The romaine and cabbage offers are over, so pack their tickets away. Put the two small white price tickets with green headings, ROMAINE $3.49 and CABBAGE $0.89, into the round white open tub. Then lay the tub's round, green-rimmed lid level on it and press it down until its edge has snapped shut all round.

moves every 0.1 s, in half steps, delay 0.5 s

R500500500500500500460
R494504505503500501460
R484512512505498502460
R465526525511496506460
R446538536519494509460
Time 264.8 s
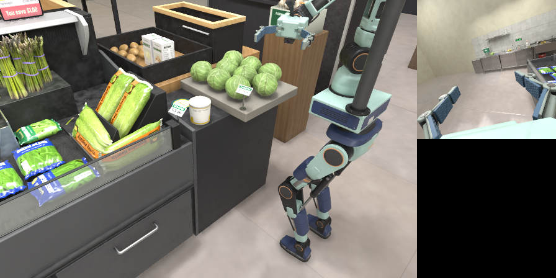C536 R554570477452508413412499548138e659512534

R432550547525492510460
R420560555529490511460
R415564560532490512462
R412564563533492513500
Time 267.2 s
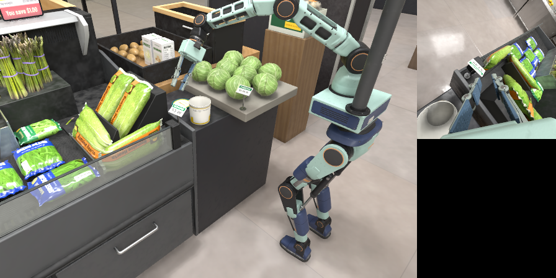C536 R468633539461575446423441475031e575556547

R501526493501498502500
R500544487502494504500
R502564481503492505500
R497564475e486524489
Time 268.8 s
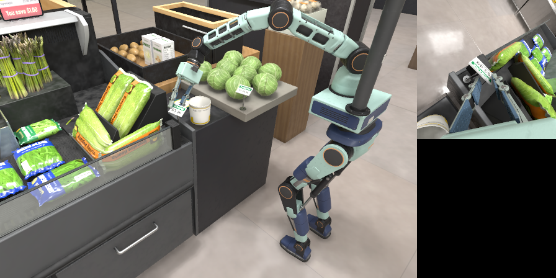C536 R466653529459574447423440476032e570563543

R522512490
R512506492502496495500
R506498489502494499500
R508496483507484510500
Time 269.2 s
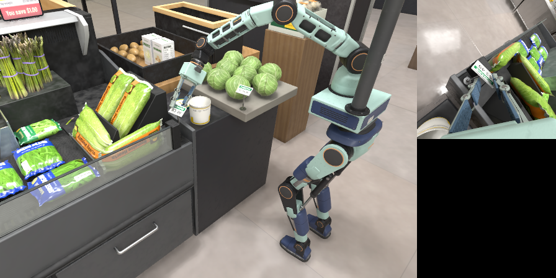C536 R471652525458574447424439476032e573557541

R517498479511470524500
R525502477514464531500
R527504472514462535500
R520502473511470528500
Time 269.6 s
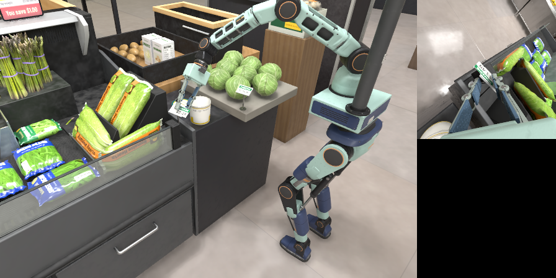C536 R473652522460574447424440473031e574555540

R506496480508482516500
R499496489503490507500
R499498494501496502500
hold
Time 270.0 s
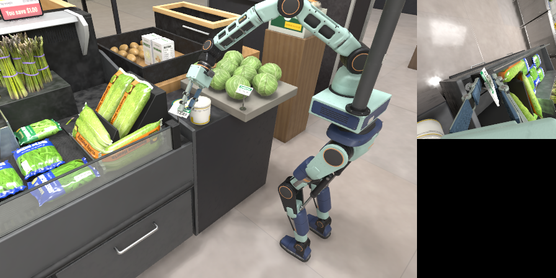C536 R478653517458571444449430451031e577551542

hold
R500502500500500500469
hold
hold
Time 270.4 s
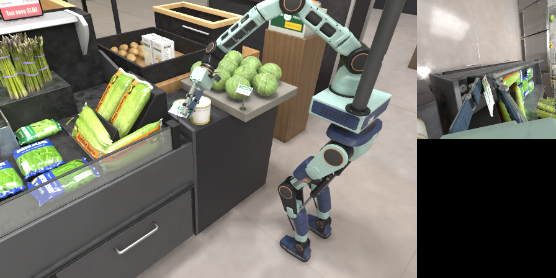C536 R479652514457570442459428444031e578550543

hold
hold
hold
hold
R500494500
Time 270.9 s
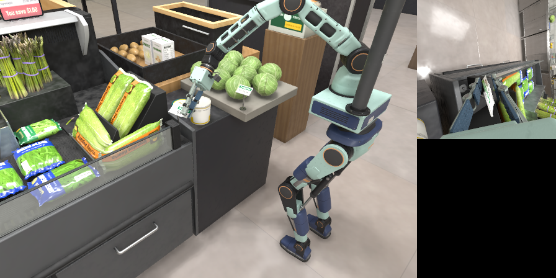C536 R479652514457570442459428444019e577550543

R497484499
R496470495499502498500e508488485
R493456494499504498500e511482482
R495452503495514494500
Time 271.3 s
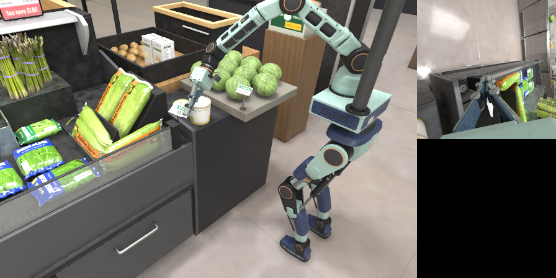C536 R479652514457570442459428444000e577550543

R500456518488526488500
R504470536481542482500
R508488554474558477500
R511500566469570472500
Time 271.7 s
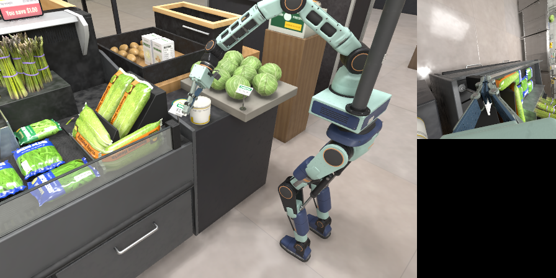C536 R478648513457570442458428445000e579548540

R512506572469574471500
R514506573470574470500
R514508573470574468500e518482487
R514508573468574469500e513486481
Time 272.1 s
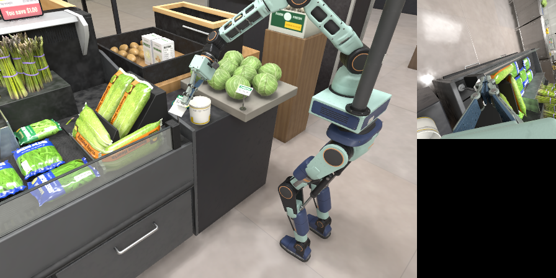C536 R478639519450568447439429466000e585541541

R513508571468576469500
R515508575468576469500
R515508575470576468500
R513508567470570470500
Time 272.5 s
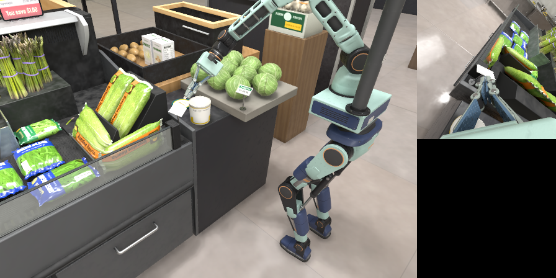C536 R481640535439570462421444523000e589536541

R514506558475562474500
R510506546480548481500
R506504532487534486500
R503504516492520493500
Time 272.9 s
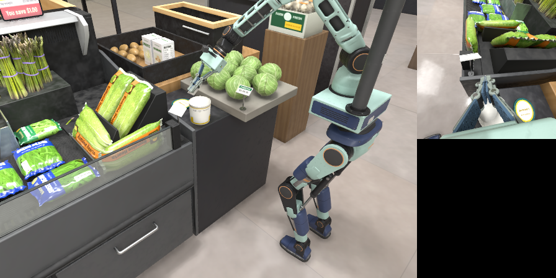C536 R485642551439577479440474576000e590535537

R502500504496508497500
hold
R500500500
hold
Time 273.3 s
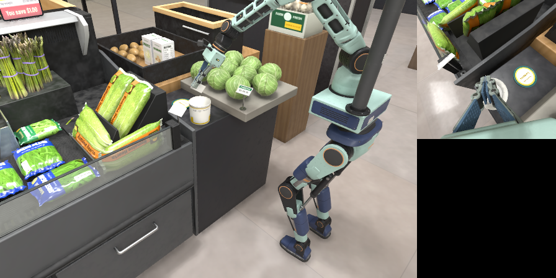C536 R487643563447584488475497597000e588537533

R500512500
R500530500
R501556502e480522505
R504576503
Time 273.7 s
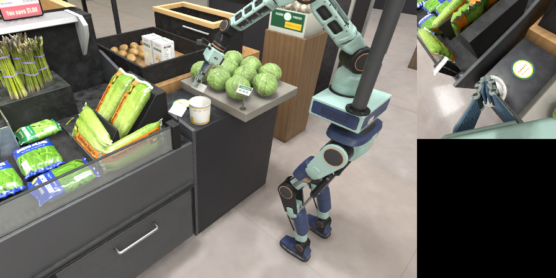C536 R488644564448585490480500598000e588538533

R501586502
R500588500
R500582500
R500572500
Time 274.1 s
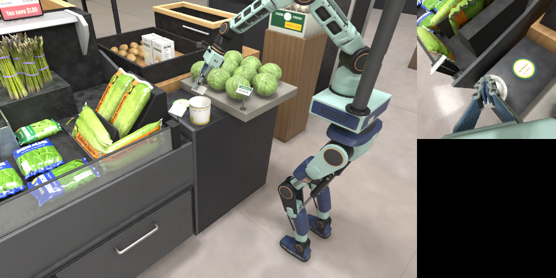C536 R488650564448585489480500598000e585540533

R500554500
R500536500
R500516500
R503506501500500500510
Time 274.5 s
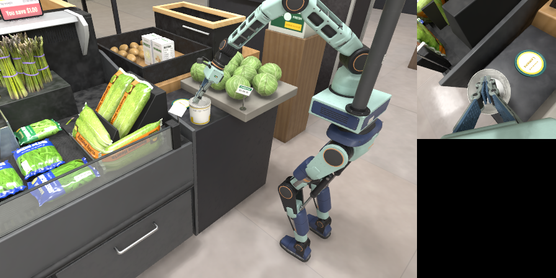C536 R488669564448585489480500598000e578549539

R502500499500500500506
hold
hold
hold
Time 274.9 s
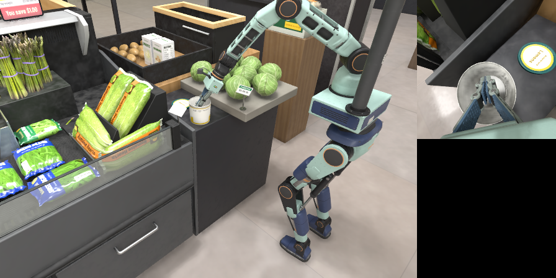C536 R488678565448585489480500598000e575554542

hold
R500490500
R503478501e505488487
R504462500
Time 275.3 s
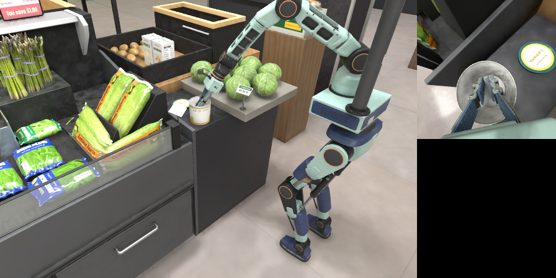C536 R488678564448585490480500598012e575553542

R505448502
R511432504503496501500
R520420506504490503519
R534418511508478507500
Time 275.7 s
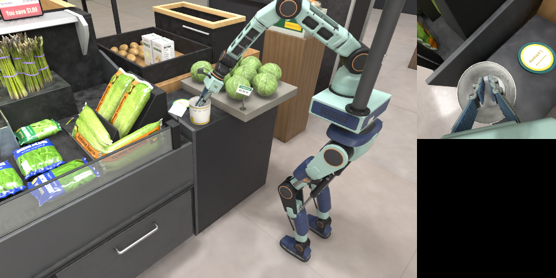C536 R488675565448585490480500598012e576552540

R550426517511464510500
R567432521516448515500
R581438526518436520500e564454543
R590444527522428523500
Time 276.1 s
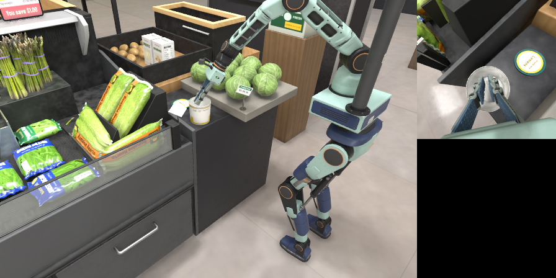C536 R491661565447584489477498597014e583543538

R591456528523426525500
R593470529524424524500
R596482530524424522500
R595496528524424522500
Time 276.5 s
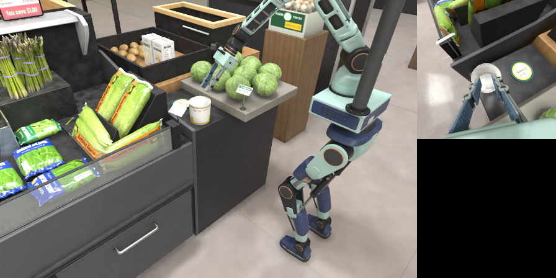C536 R505645569443580479445482581031e597531545

R591506528522426523500
R581510526518434520500
R567510520516446515500
R548508513511460510500
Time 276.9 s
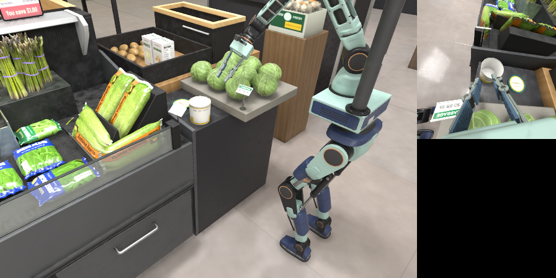C536 R525638575446575462417458536031e607526554

R531504510508474507500e495506509
R514502507504488503500
hold
hold
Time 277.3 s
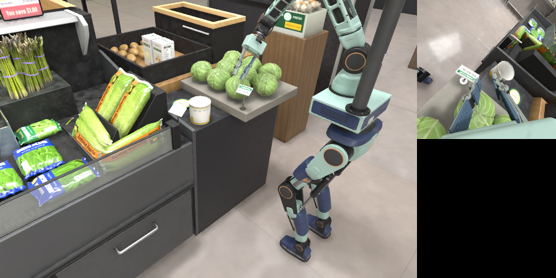C536 R543639581456574449419443487031e609527563

R499520503503496501500
R495542503504492505500
R488554493503492505500
R483554482
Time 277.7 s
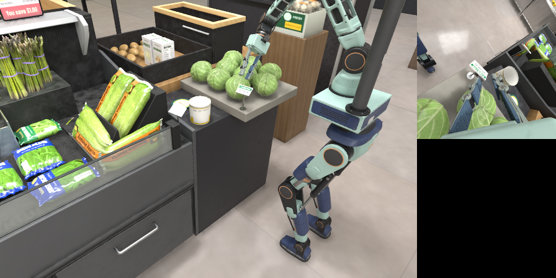C536 R547640582460574447423441476031e609528564

R482542475
R485530476501502497500
R494518487500504496500
R505510496497506495500
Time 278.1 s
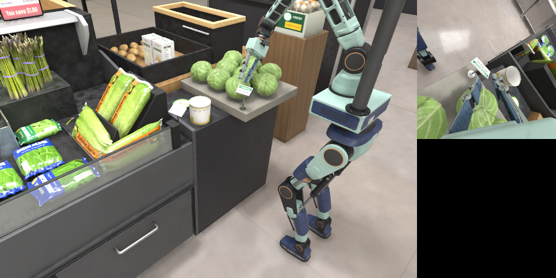C536 R546647582461574446426440471031e605532567

R514504493
R523504487
R532504478
R539504475
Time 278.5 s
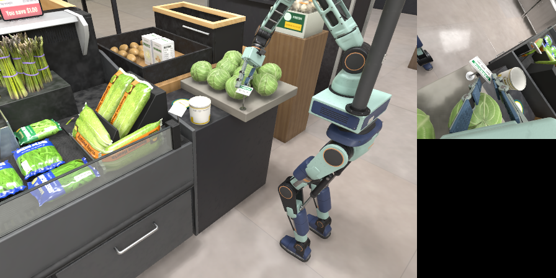C536 R543654577461575446425441472031e601535567

R545506473
R548510471499494494507
R535512481
R519510493
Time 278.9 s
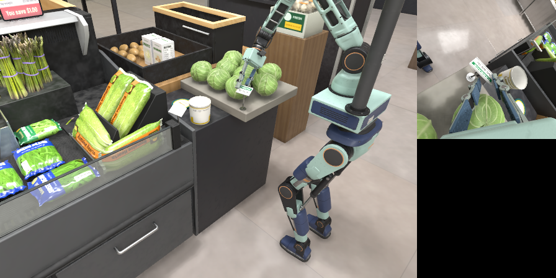C536 R544654576459574448424440475034e603533567

R512502492500496496500
R511496486503492501500
R516498482509478514500
R520500477513466527500e507496501
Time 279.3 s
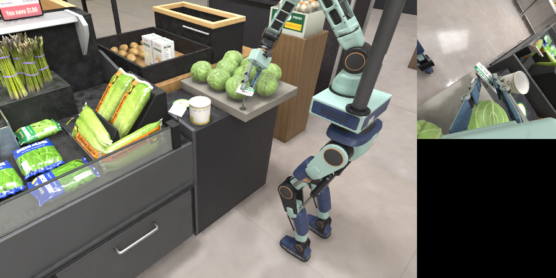C536 R550654572459574447425440474034e606530565

R526502475515462533500
R525504473515464533500
R514500478510474522500
R503496483505486511500
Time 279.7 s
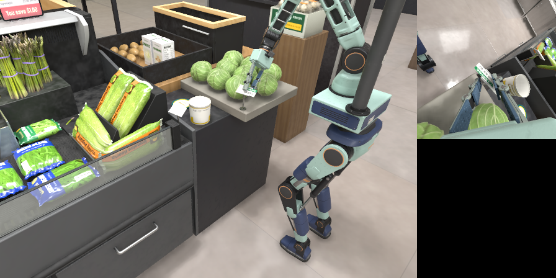C536 R552653569460574446430437466032e607529565

R499498489503494505500
hold
hold
R498498501497500499481
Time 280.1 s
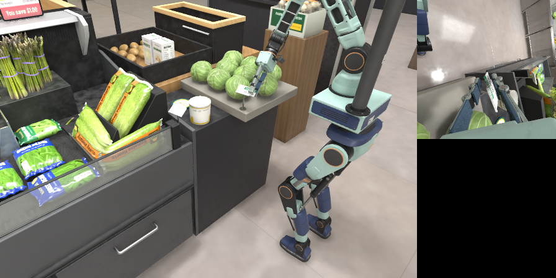C536 R556654563458571443456429445032e609528565

R497496499497500499469
R499498498500500500500
hold
hold
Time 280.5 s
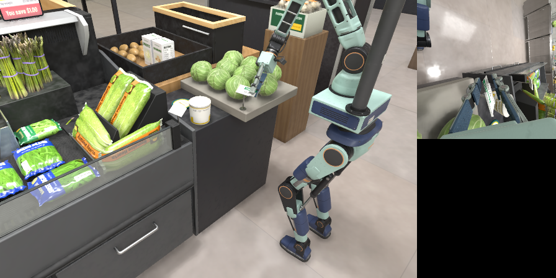C536 R556653562458570443459429443032e610528565

hold
hold
R500498500
R497490499
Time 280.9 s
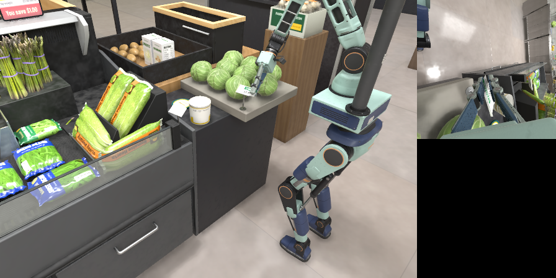C536 R556653562458570442459429443000e610528565

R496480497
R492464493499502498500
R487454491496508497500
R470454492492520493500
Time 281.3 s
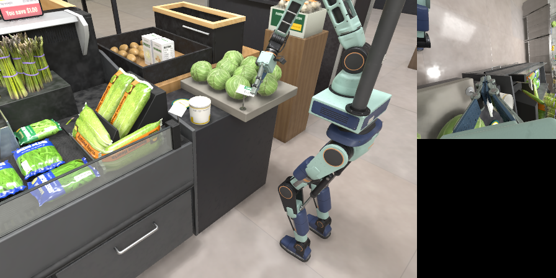C536 R556653562458570442459429443000e610528565

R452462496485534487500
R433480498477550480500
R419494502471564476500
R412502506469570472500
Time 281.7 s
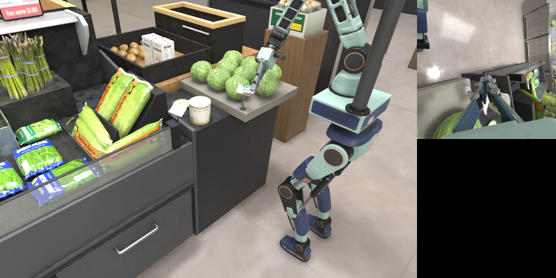C536 R554646561457570443456429445004e614524561

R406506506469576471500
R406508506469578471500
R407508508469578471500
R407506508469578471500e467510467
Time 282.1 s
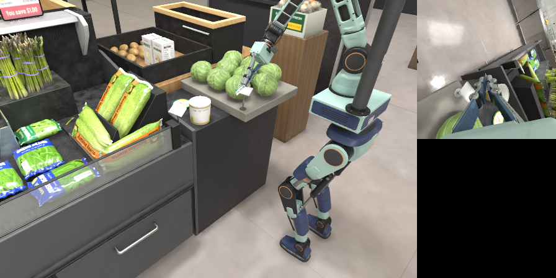C536 R541640560448569449432431477006e614523557

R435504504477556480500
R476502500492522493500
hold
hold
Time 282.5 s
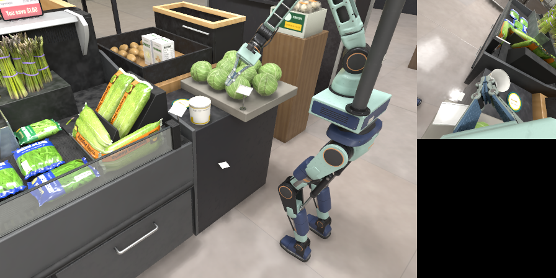C536 R520642562439571465421450535000e608525553

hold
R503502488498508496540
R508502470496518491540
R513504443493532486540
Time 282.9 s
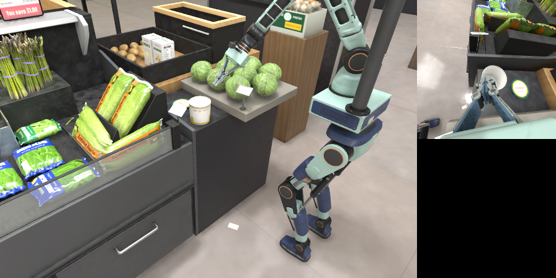C536 R512642563439574472428462559000e605526549

R515508429492542482540
R517508428492542482531
R514508436492536484500
R514508440492534484500e508494437
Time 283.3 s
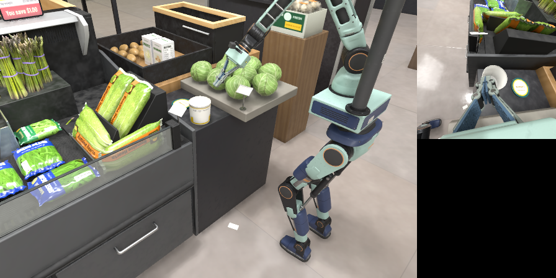C536 R513643559439575475431465564007e607525547

R514510440492534482500e503500421
R515512438492536482500
R515516442492538484500
R517516441492538484500
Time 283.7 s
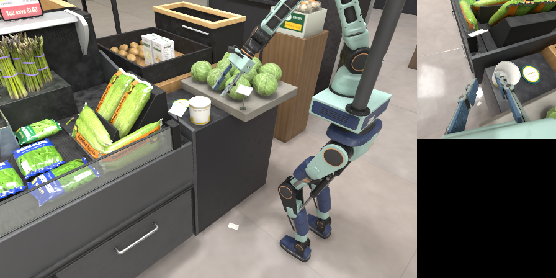C536 R516644545444582488450478584050e612521537

R525532440492542479500
R532556436492550477500
R539584442490552478500
R542602458490550478500
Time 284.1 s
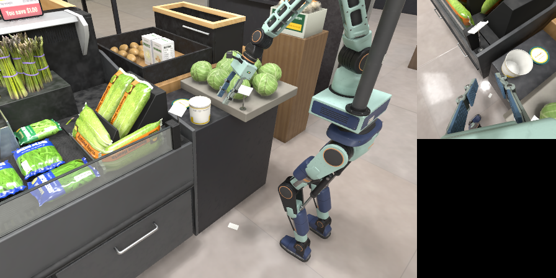C536 R519647532453588497472488595050e612522519

R543612473491546480500
R543616478492540482500
R538622487491532486500
R528620498494522492500
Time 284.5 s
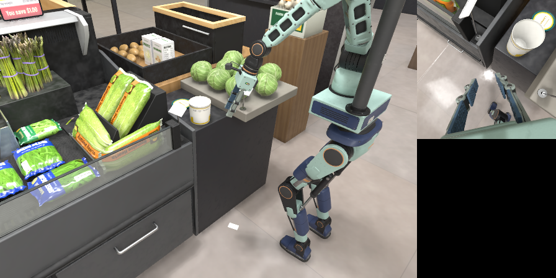C536 R526659519468594505506496600051e609532495

R520620510496514495500e430566515
R516620519
R513616523
R508606523
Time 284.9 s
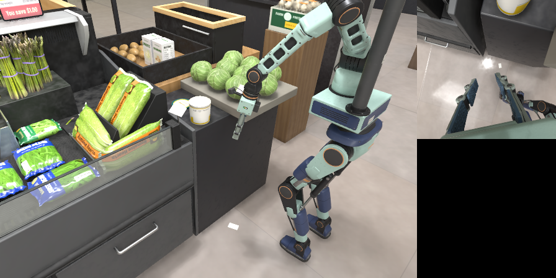C536 R535684514483598507536499593051e598548485

R508602521e442576541
R508602521e469602481
R505606520e486618456
R505612524e494628459
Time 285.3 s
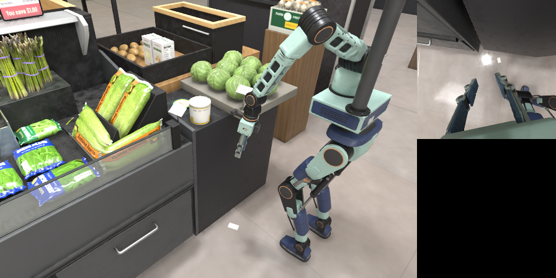C536 R539711517486599507542500591050e581563492

R507618525e495632476
R506608522
R507592519e505602496
R504564514e507574497
